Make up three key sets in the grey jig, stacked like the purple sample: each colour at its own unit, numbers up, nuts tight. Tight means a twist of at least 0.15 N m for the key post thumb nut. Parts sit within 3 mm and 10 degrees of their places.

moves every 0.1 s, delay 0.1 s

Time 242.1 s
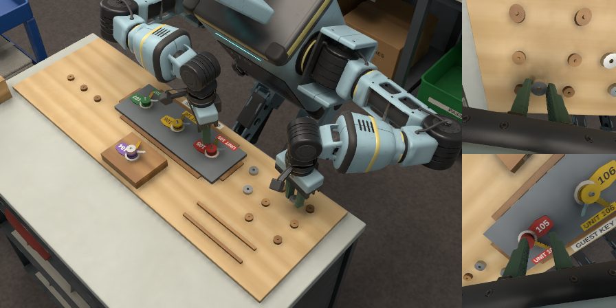C550 R481758486500600499468501595033e429708539 L535764440499600500440499580024e613722447

R454495544 L454492541500481500500
R454495545 L454492541500481500500e447475483
R454495545 L454492541500481501500e443471489
R453496545 L453492541500481501500e441471494
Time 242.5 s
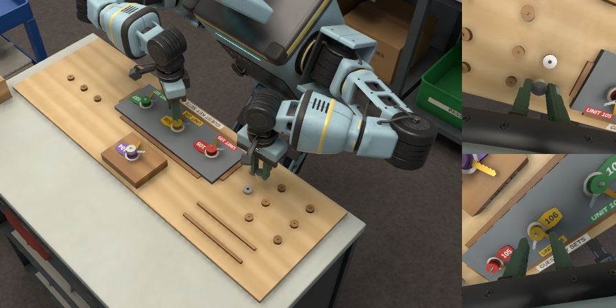C550 R461756505500600499468501595033e410708559 L515761458500600500420500560023e593712438

R454496545 L453493542501480501500
R454495545 L453494541501480501500
R454495544 L453495541500481500500
R454496544e489506562 L453497541500481500500e437480515
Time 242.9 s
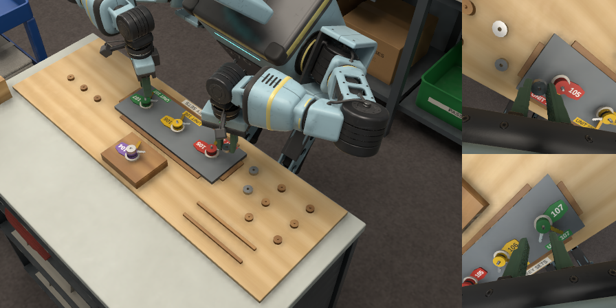C550 R440753524500600499468501595033e398710584 L494758476500600500406500534023e566700438

R454496544 L453498542500480501500e440481521
R455495544 L454498542501480501500e443486525
R455495544 L453498541501481501500
R454495544 L453498541500481501500
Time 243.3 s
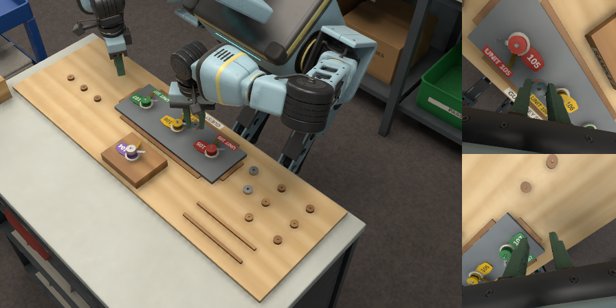C550 R420752543500600499468500595033e395714611 L474757495500600500400500505023e538693446

R456498543 L453499541500481500500
R459501540500500500500 L453499541500481501500
R466504532 L456500539501481501500
R476506523 L459501536501483501500
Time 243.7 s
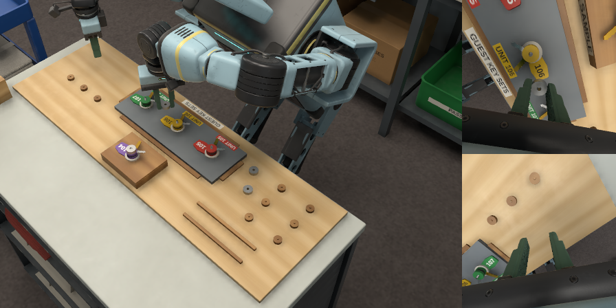C550 R402751561500600499468501595033e399719633 L454757513500600500403500476023e516691462

R486505513 L467504528500486501500
L478507519500491501500
L488507510500495501500
L495503503
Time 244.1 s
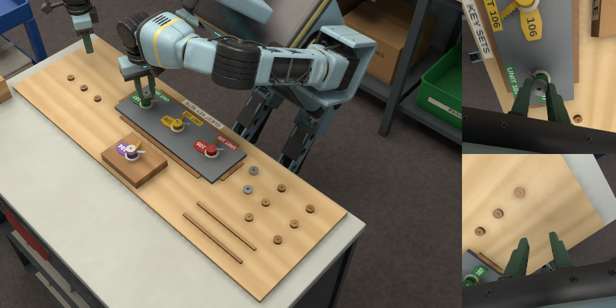C550 R396753566500600500468500595033e402721640 L441759525499600500409500459023e503692477

hold
R500500500 L500500499
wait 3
L500502499
L500504499
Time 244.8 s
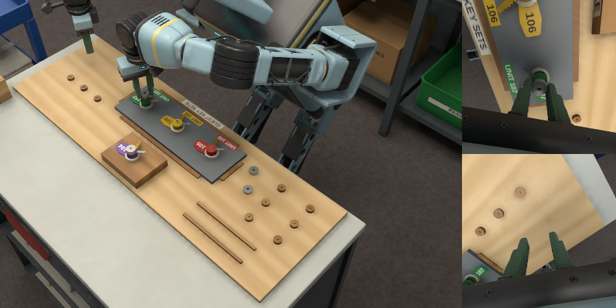C550 R397753566500600500468500595033e402721640 L440760525499600500409499459023e502693478

L500505499
L500505499
L500505500
L500505500
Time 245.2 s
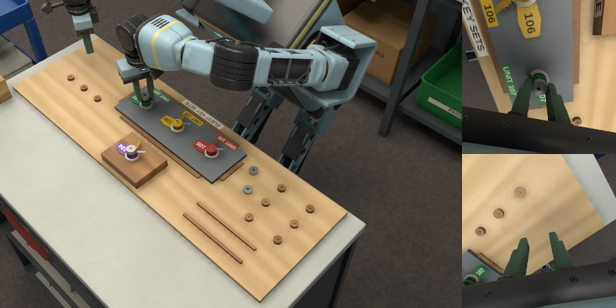C550 R397753566500600500468500595033e402721640 L440761524499600500409499459023e502694477

L500506500
hold
hold
hold
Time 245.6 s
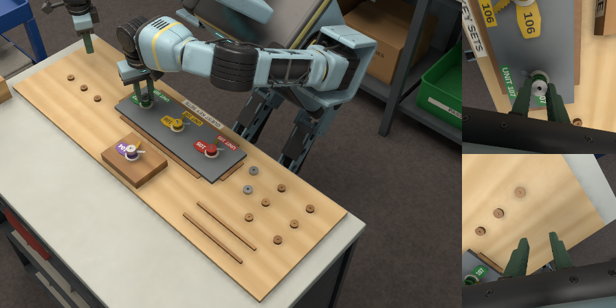C550 R397753566500600500468500595033e402721640 L440763524499600500409499459023e502694477

L500500500
hold
hold
hold
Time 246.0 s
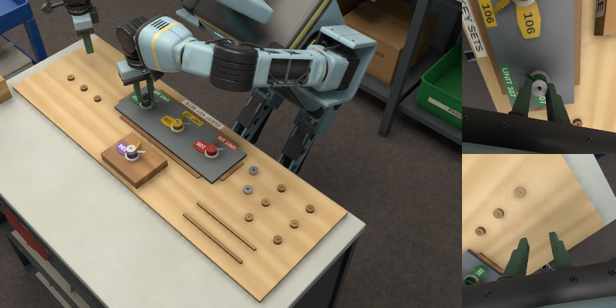C550 R397753566500600500468500595033e402721640 L440762524499600500409499459022e502694477

L500500500500500500512
hold
hold
hold
